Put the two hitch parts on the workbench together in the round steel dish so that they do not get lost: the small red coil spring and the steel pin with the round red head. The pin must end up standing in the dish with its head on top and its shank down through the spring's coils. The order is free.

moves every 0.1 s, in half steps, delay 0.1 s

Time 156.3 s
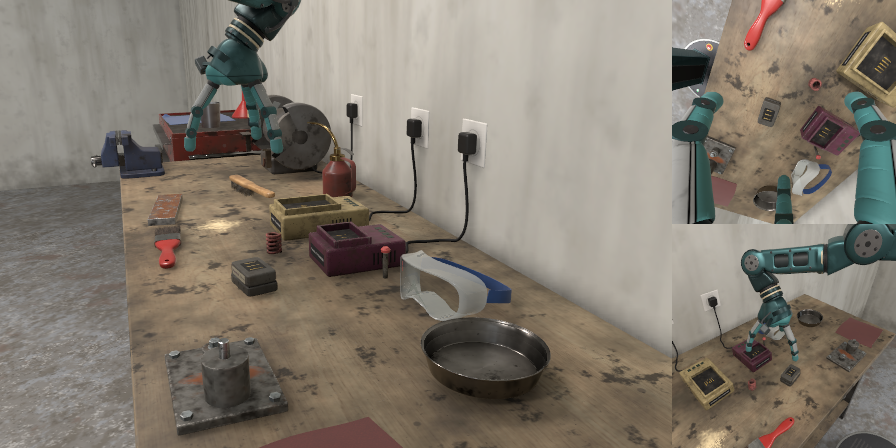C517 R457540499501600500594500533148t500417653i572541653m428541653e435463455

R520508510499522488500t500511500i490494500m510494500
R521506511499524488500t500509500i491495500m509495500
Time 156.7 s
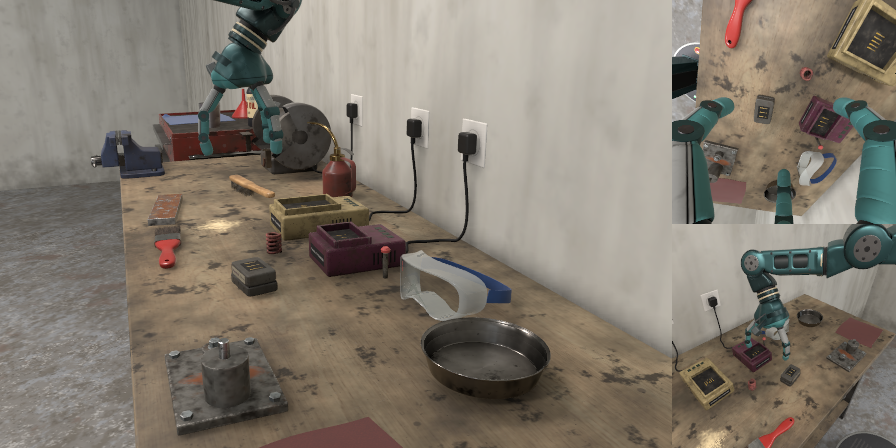C517 R461542501509600498598492516121t500430653i559534653m441534653e435466455

R521506515500530487500t500505500i491495500m509495500e496532496
R520504514501530489500t500507500i491495500m509495500e493540492
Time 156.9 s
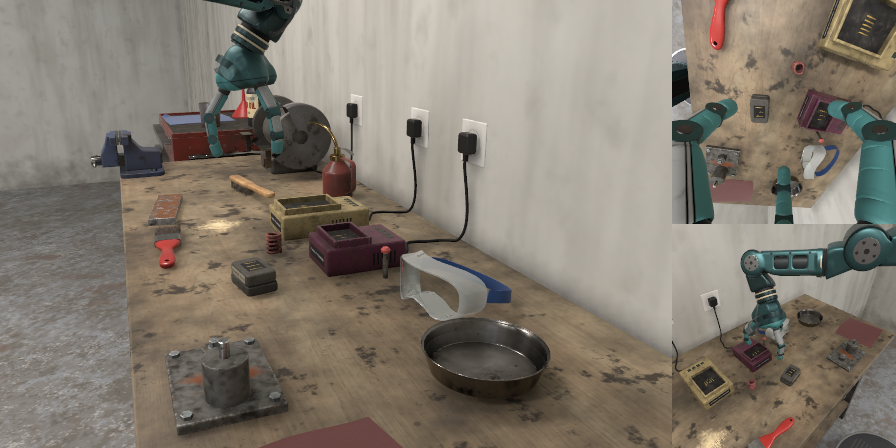C517 R463542503513599497599487506111t500433653i554531653m446531653e434468454

R517504511501530489500t500508500i491495500m510495500e496530498
R519504512501532489500t500508500i490494500m510494500e496514494
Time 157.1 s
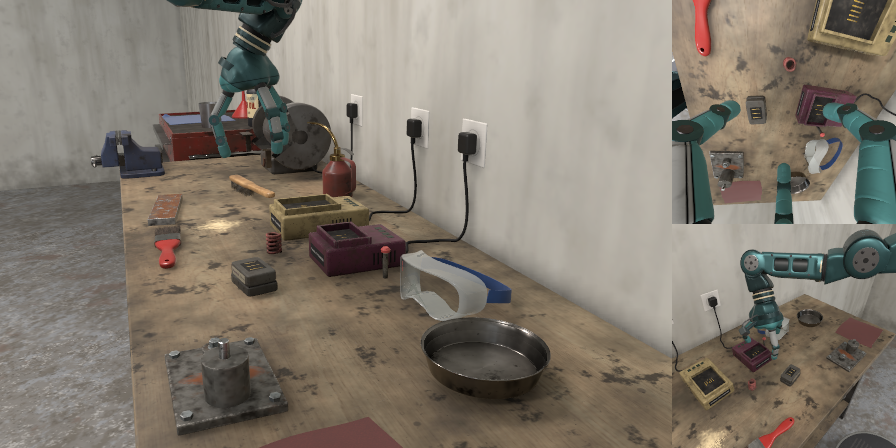C517 R465543504516599495598483495099t500438653i549528653m452528653e434472454

R516504513503534490500t500508500i490494500m510494500e498516499
R514502512504534493500t500508500i490494500m510494500e497520496
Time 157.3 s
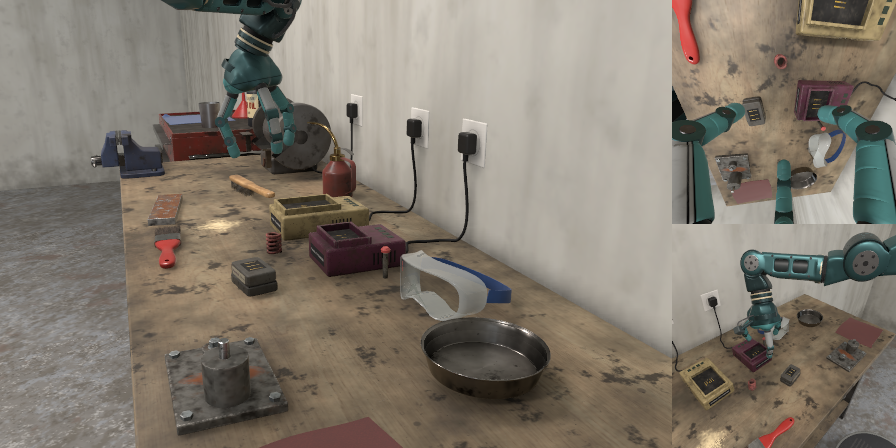C517 R467543505519598493596480482087t500443653i543525653m457525653e433473454

R512500511504534493500t500508500i490494500m510494500
R510502512504534493500t500508500i489494500m511494500
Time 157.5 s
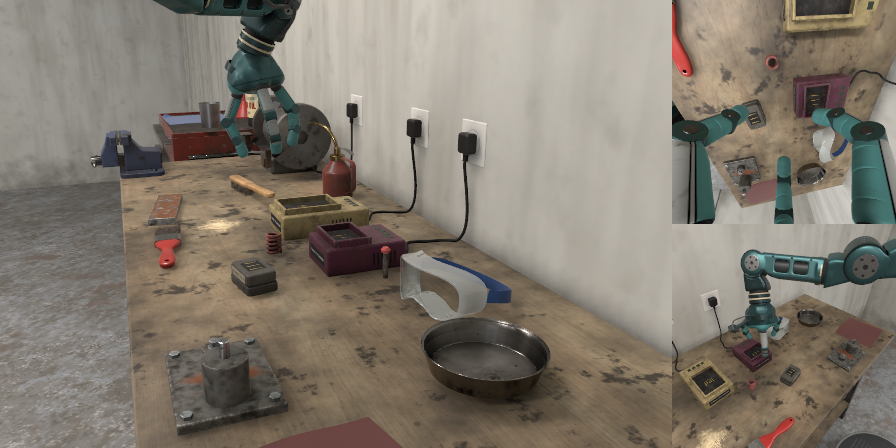C517 R468543506521598492593478470075t500448653i537521653m463521653e433475453

R509502513504536496500t500511500i489494500m511494500
R507500513506536496500t500512500i495497500m505497500
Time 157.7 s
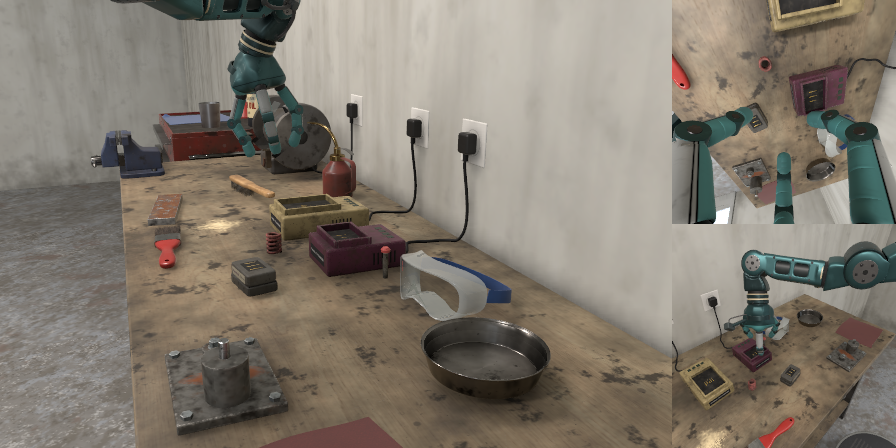C517 R469543507521597491588477458062t500453653i531518653m470518653e433477453

R505500512505536498500t500512500i495497500m505497500
R504500511507534499500t500512500
